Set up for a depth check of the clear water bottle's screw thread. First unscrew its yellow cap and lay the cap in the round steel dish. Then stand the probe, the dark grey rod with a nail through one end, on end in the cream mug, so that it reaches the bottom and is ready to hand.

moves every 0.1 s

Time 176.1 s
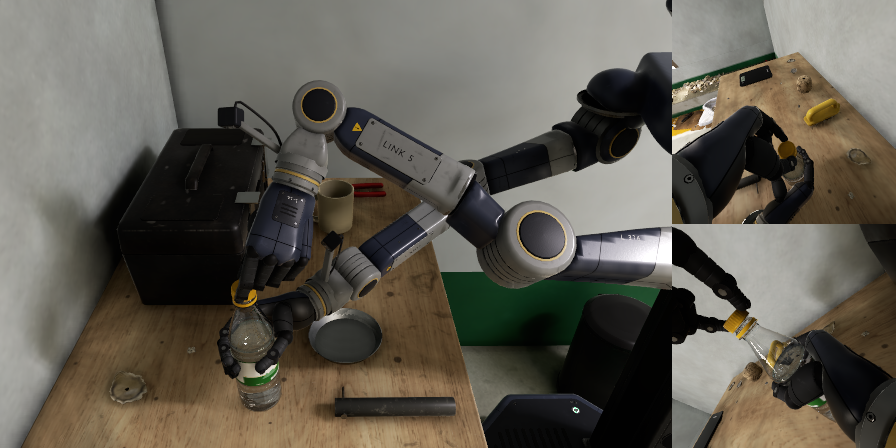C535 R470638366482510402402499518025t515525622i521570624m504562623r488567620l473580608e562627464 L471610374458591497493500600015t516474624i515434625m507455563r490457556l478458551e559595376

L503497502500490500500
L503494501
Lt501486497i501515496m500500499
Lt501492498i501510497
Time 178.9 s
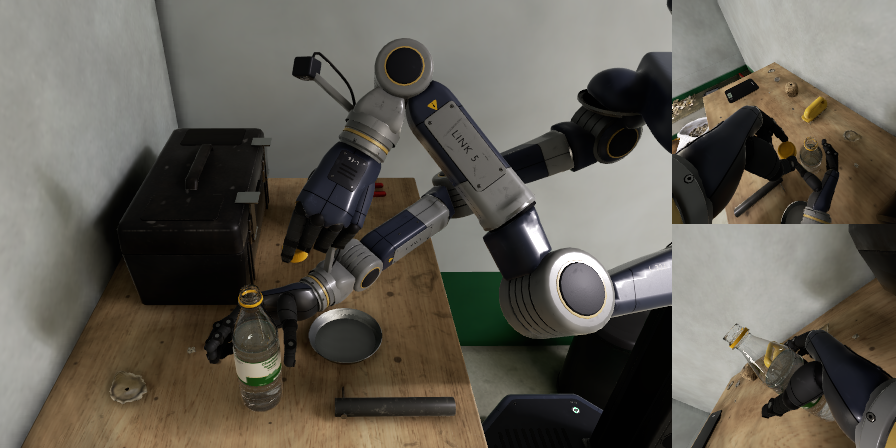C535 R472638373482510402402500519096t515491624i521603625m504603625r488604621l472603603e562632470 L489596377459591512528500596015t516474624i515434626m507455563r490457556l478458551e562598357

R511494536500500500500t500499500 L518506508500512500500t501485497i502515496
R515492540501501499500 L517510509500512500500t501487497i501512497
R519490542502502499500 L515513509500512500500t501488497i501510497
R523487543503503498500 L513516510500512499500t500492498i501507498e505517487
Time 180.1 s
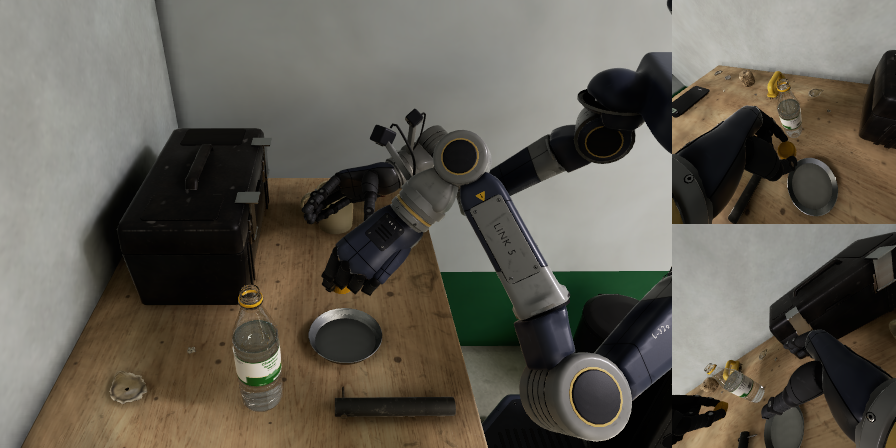C535 R503622434461533414410506543096t515490624i521603625m504603625r488604621l472603603e582658510 L503623391470591529570500571015t516474624i515433625m507455563r490457556l478458551e569624344

R529490548507507495500 L504526511501507500500
R529491548507507495500 L504525511500507500500e508518497
R529492549507507495500 L504526510500507500500e509516496
R528493549507506496500 L503526510500506500500
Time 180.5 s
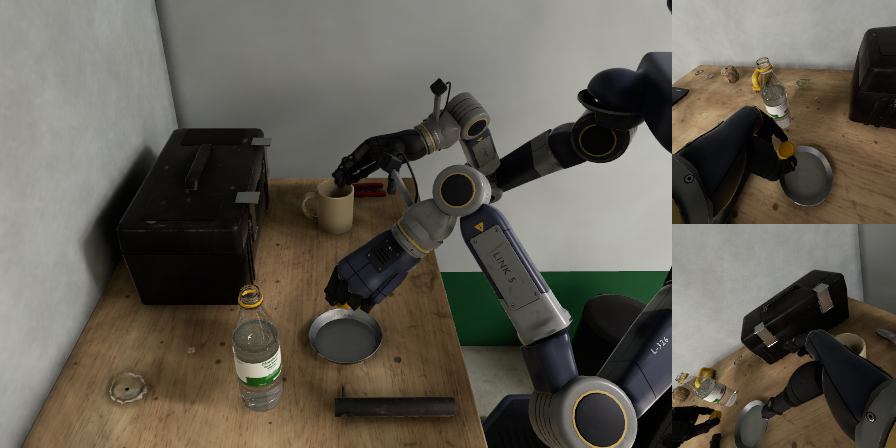C535 R515618457453544423416506555096t515490624i521603625m504603625r488604621l472603603e588656520 L504635396474591533577500563015t516474624i515433625m507455563r490457556l478458551e573633343

R527495549507506495500 L503526510500506500500
R526496550508507495500 L503526510500506500500
R525497551508507495500 L502523509500505501500
R525499551507507495500 L502519508500504500500
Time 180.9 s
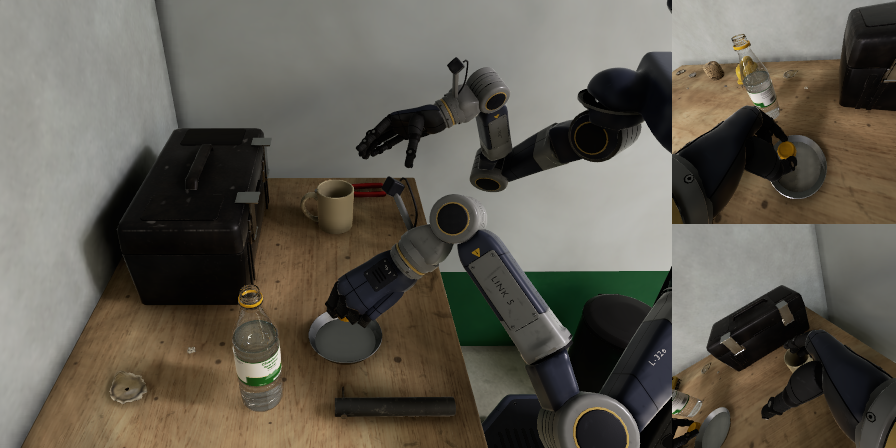C535 R525617481448555434424505564096t515490624i521603625m504603625r488604621l472603603e596653531 L505646401476591534582500557015t516474624i515433625m507455563r490457556l478458551e577641343

R524500551507507495500 L502513505500503500500
R523501551507507495500e524498516 L502508503500502500500e503503498
R522503551507507495500e525501512
R521504550506507496500e526500510
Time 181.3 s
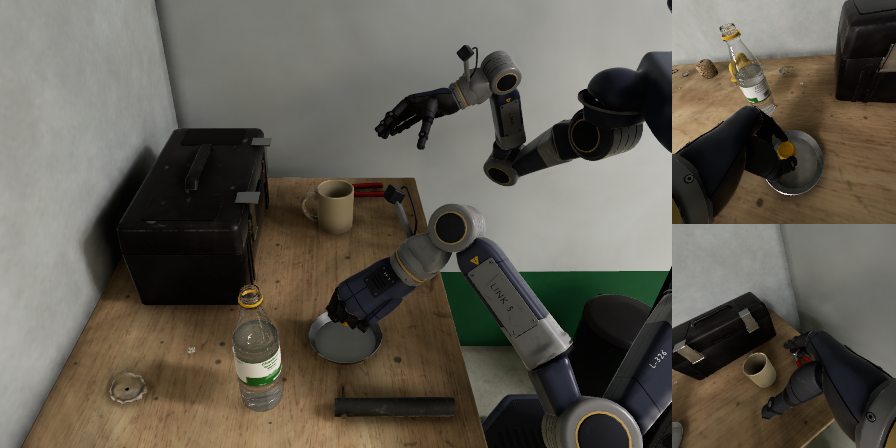C535 R535618504445564446432503573096t515490624i521603625m504603625r488604621l472603603e607653538 L505649402478591535584500555015t516474624i515433625m507455563r490457556l478458551e578643343

R519504546506507496500e524501509
R516504539505506497500
R512503527504504498500
R508501517503503498500
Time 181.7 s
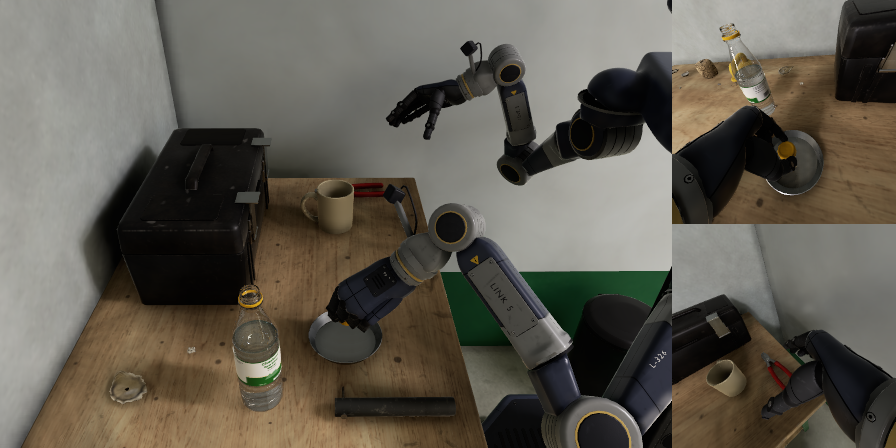C535 R541620520444570455438500578096t515490624i521603625m504603625r488604621l472603603e617654541 L505649402478591535584500555015t516474624i515433625m507455563r490457556l478458551e578643343

R504500508 L500500499
hold
hold
hold
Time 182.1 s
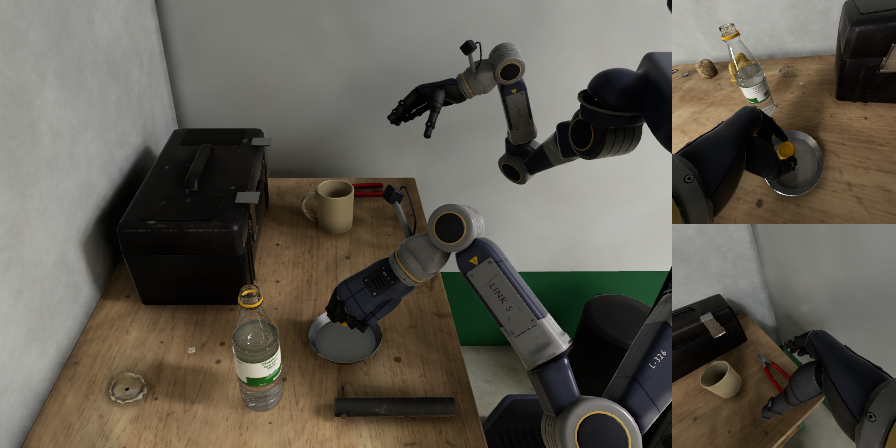C535 R541620521444571456438500579096t515490624i521603625m504603625r488604621l472603603e618653542 L505649402478591535584500555015t516474624i515433625m507455563r490457556l478458551e578643343

hold
hold
R500499498 L500499499
hold
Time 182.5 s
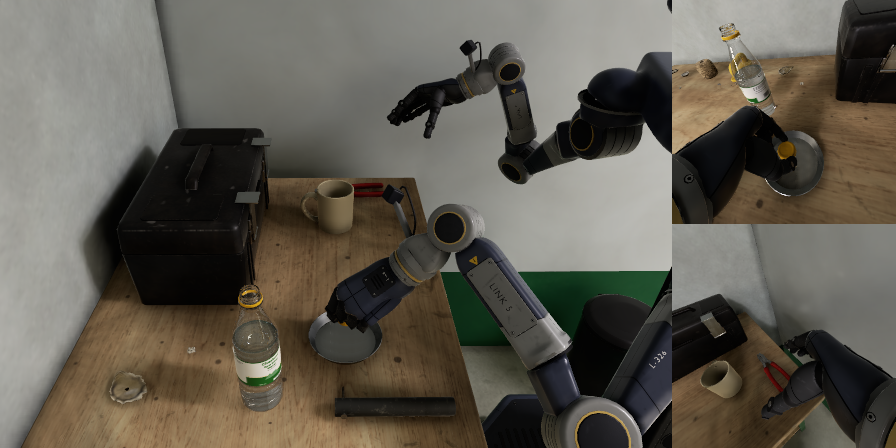C535 R541620521444571456438500579096t515490624i521603625m504603625r488604621l472603603e618653542 L505649402478591535584500555015t516474624i515433625m507455563r490457556l478458551e578643343

L500499499
R501499499
hold
L501500499
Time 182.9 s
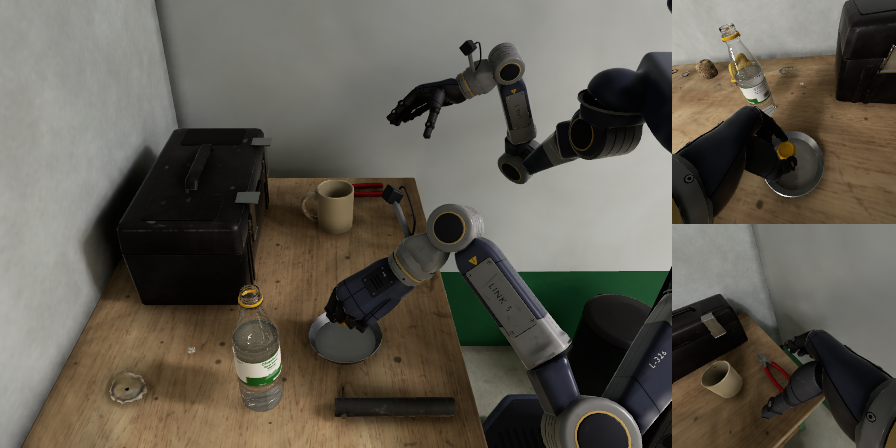C535 R541620521444571456438500579096t515490624i521603625m504603625r488604621l472603603e618653542 L505649402478591535584500555015t516474624i515433625m507455563r490457556l478458551e578643343

L501502499
L501506499
L501511500501500501500
L501516500
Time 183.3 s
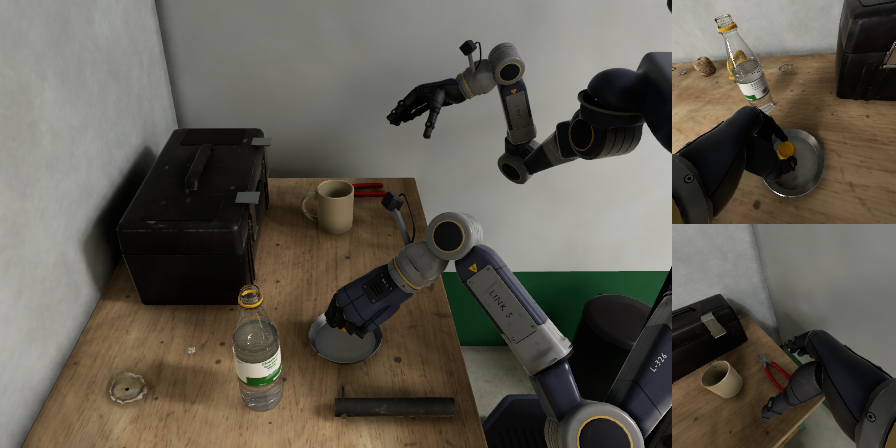C535 R541620521444571456438500579096t515490624i521603625m504603625r488604621l472603603e618653542 L505653402477591536584500555015t516474624i515433625m507455563r490457556l478458551e580645343

L501518500
L500518499
L500515499t499492498r500500501e506506498
L501511499
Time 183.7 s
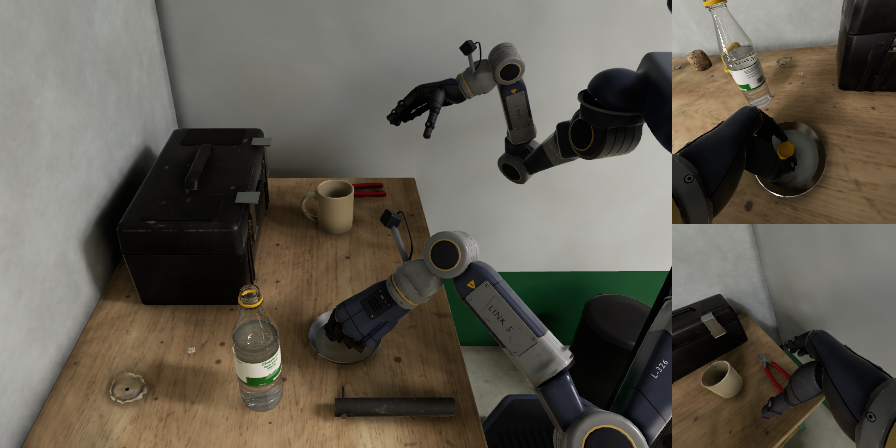C535 R541620521444571456438500579096t515490624i521603625m504603625r488604621l472603603e618653542 L504660402477591536584500555015t515475624i515433625m507455563r490457556l478458551e583649343

L502507500
L501504500
hold
hold
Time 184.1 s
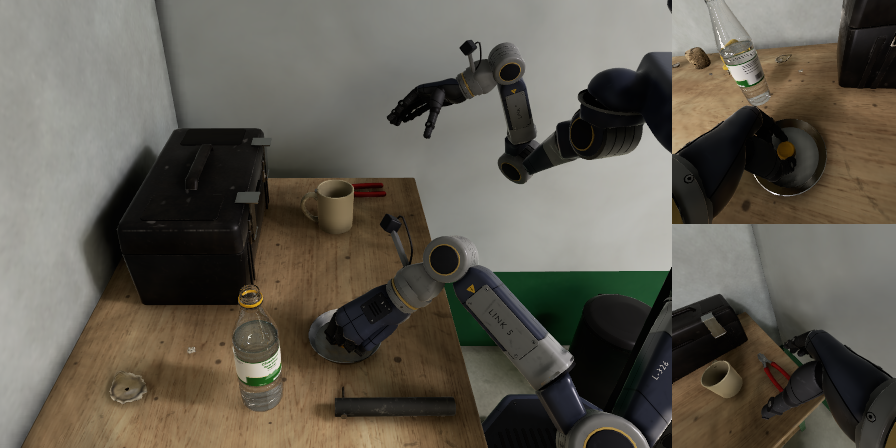C535 R541620521444571456438500579096t515490624i521603625m504603625r488604621l472603603e618653542 L504662402477590536584500555015t514475624i515433625m507455563r490457557l478458551e584650343

L501500499t501493499i501506499
Lt500498500i500502500
Lt500501500i500499500
Lt500502500i500498500
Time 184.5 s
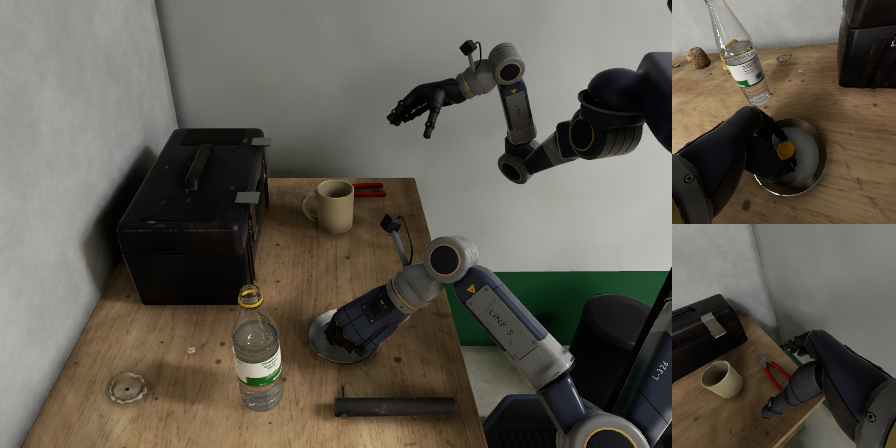C535 R541620521444571456438500579096t515490624i521603625m504603625r488604621l472603603e618653542 L504662402477591536584500555017t514476624i515432626m507455563r490457557l478458551e584650343

Lt500503500i500497500
Lt500504500i500496500
Lt500504500i500495500m500501504r500502503l500500502
Lm500502507r500503504l500501503
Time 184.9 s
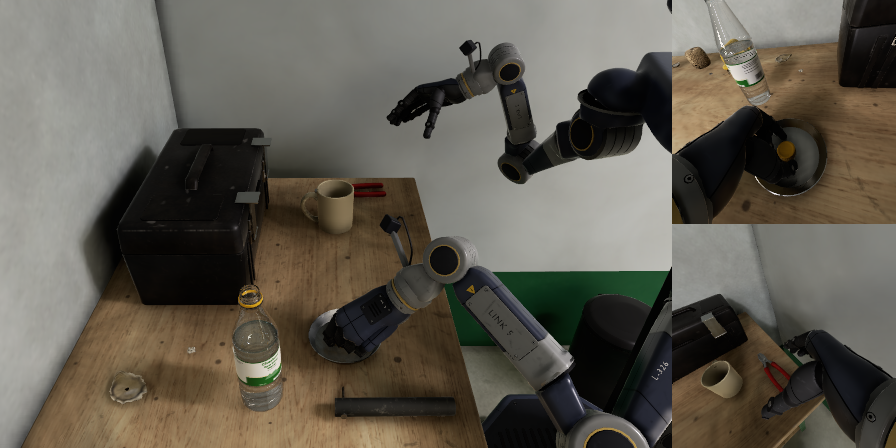C535 R541620521444571456438500579096t515490624i521603625m504603625r488604621l472603603e618653542 L504662402477591536584500555024t514480624i515427626m507456566r490459559l478459552e584650343

Lt501501500m500501507r500501507l501502506
Lm499500506r500500505l500501504
Ll500500503
L501496500m500500503r500500502l500500502
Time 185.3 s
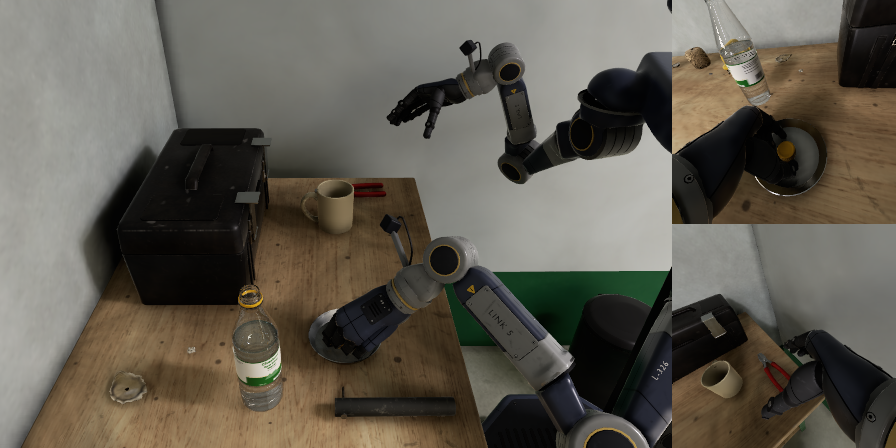C535 R541620521444571456438500579096t515490624i521603625m504603625r488604621l472603603e618653542 L504662402477591536584500555025t515481624i515425626m506457573r490459564l478460557e584650343

L501491500
L501484499
L501478499
L501475500l501501501
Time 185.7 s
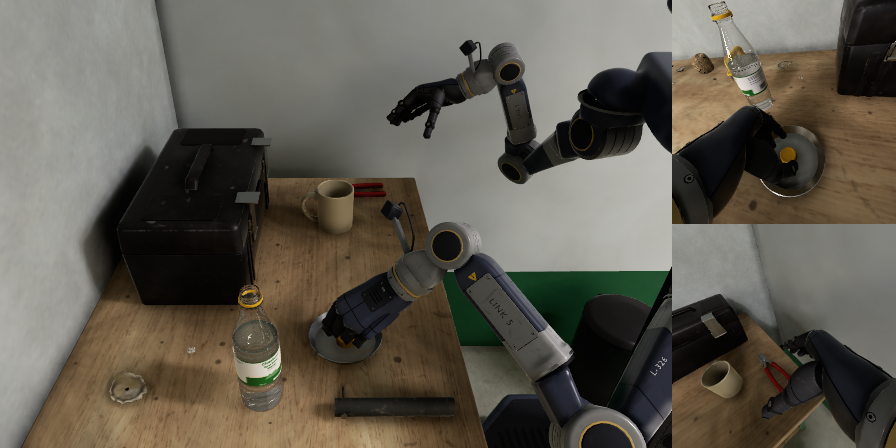C535 R541620521444571456438500579096t515490624i521603625m504603625r488604621l472603603e618653542 L504654402477590536584500555025t515481624i515425626m507457574r490460566l478460559e581647343

L501475499e490485499
L501481499e492487499
L501488500e495492499
L501494500
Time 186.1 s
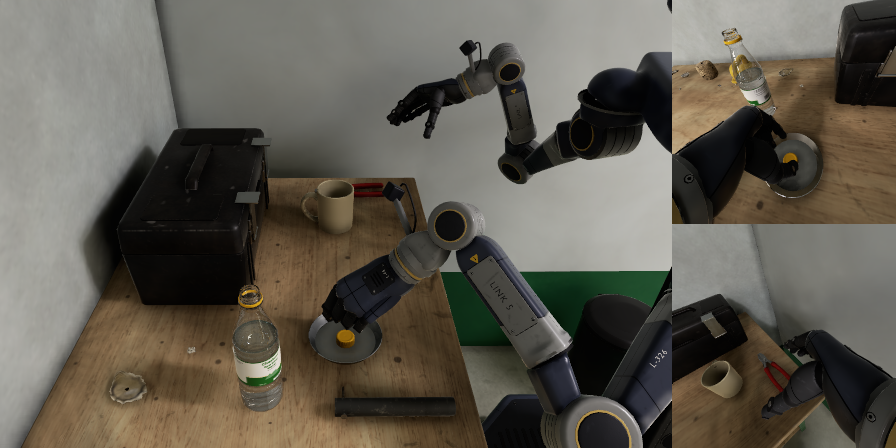C535 R541620521444571456438500579096t515490624i521603625m504603625r488604621l472603603e618653542 L504647402477591536584500555025t515481624i515425626m507457574r490460566l479461559e578642343

hold
hold
hold
Lt500501500i500499500
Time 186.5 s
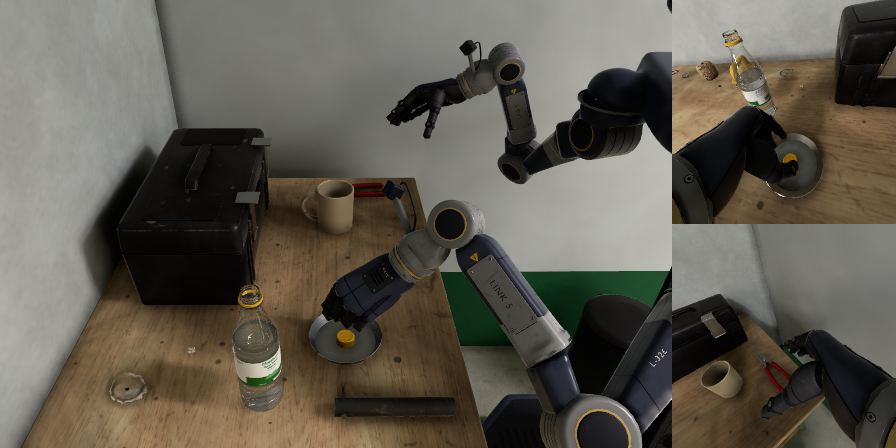C535 R541620521444571456438500579096t515490624i521603625m504603625r488604621l472603603e618653542 L504647402477591536584500555025t515481624i515425626m507457574r490460566l479461559e578641343

Lt500507501i501492501m499499509
Lt500517501i502482501m498490530
Lt500525500i505477500m497462546
Lt500524498i505479498m500443538
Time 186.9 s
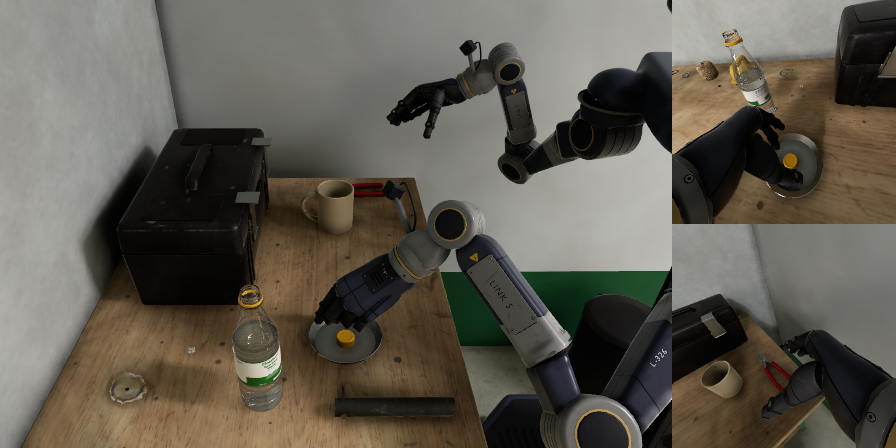C535 R541620521444571456438500579096t515490624i521603625m504603625r488604621l472603603e618653542 L504647402477591536584500555069t515503625i518403626m504434617r490460566l479461559e578642343

Li507487497m502455517
Lm503474502
Lm501489500
hold
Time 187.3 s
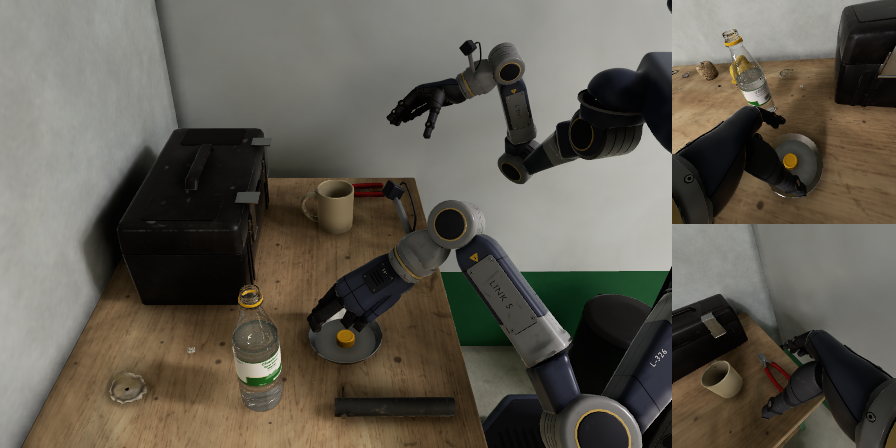C535 R541620521444571456438500579096t515490624i521603625m504603625r488604621l472603603e618653542 L504647402477591536584500555096t515512623i524397625m506395625r490460566l479461559e578642343

L501499499500501501500t500492501i500502500m500505500
L502499498499503501500t500484501i500510500m500511500
L502498496498506501500t500485501i500509500m500511500
L502496493497510502500t500488500i500507499m500512500
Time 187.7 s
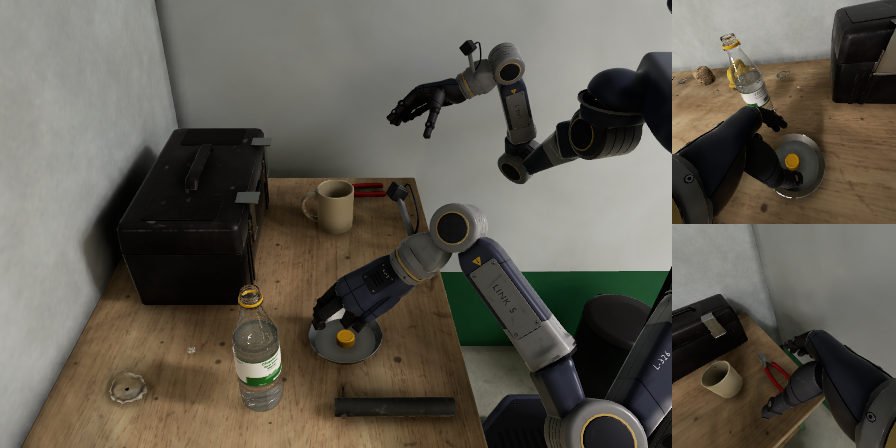C535 R541620521444571456438500579096t515490624i521603625m504603625r488604621l472603603e618653542 L505646401478591535587502548075t515496624i524408626m506406625r490460566l479461559e579642341

L503495490495515503500t500488500i500508499m500512500
L504494488494520503500t500493500i500510500m500512500
L504493486493523504500t500495500i500510500m500505500
L504493485493524505500t500497500i500504500m500504500e515496481
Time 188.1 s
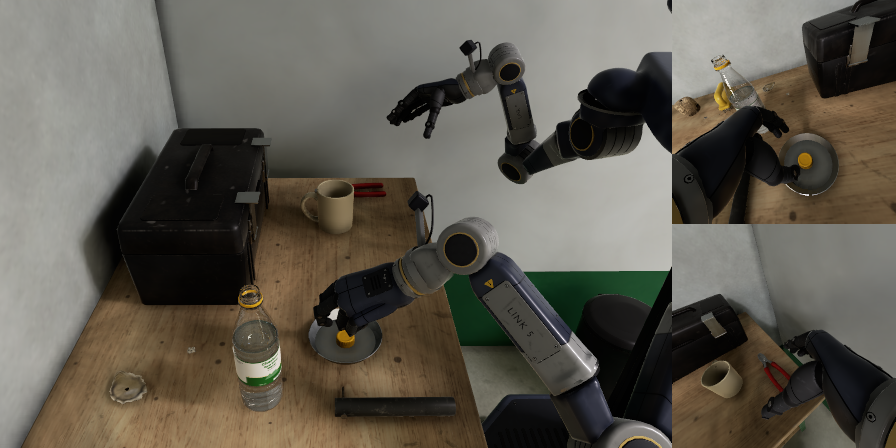C535 R541620521444571456438500579096t515490624i521603625m504603625r488604621l472603603e618653542 L506644395484593532598511518054t515487624i524419626m506418626r490460566l479461559e584642335

L505494486493524505500t500501500i500499500m500501500
L505495486492524504500t500495499i500502499m500505499r500500499l500500499
L504496486492524504500t500498500i500502500m500501500r500500501l500499500
L504497486492524504500t501492499i500505499m500504499r500500499l500500499
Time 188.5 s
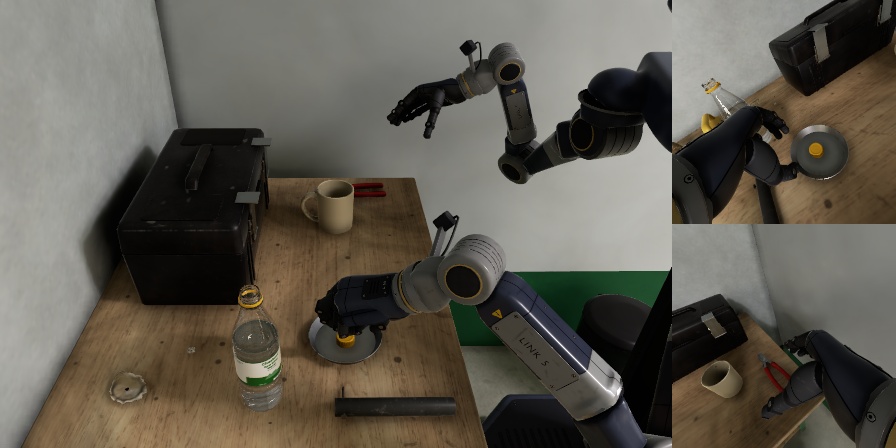C535 R541620521444571456438500579096t515490624i521603625m504603625r488604621l472603603e618653542 L508642389489596526597517480048t515484624i524421625m506421625r490460566l479461559e590640328

L505498486492524504500t500501500i500501500m500499500r500500501l500500501
L505498486493524505500i500499500
L505499486493524505500e503494494
L505500487492524504500e500492495
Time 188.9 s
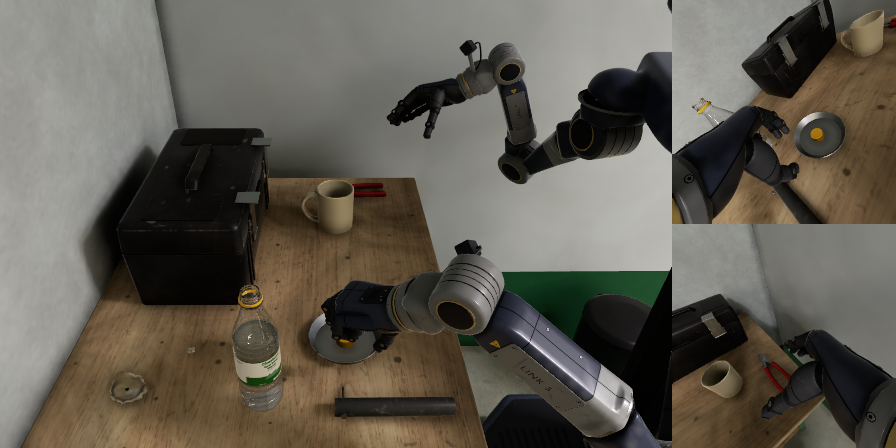C535 R541620521444571456438500579096t515490624i521603625m504603625r488604621l472603603e618653542 L510642383490598518581518445049t515485624i524421625m506421625r490460566l479461560e592638325

L505501486492524504500e498492497
L505501487492524504500
L505502487492524504500
L505503487492525504500
